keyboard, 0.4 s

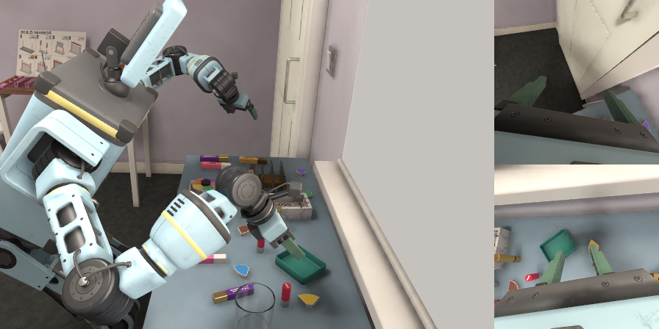R 124 537 697, 60 78 16, 25 1 -97, 48. L 0 507 1479, 34 72 60, 87 0 -49, 110. Base. Camera 1450, 2 44 90, 100 -4 0

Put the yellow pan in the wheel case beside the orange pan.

R> d38 f68 s29 k1 e12 j5
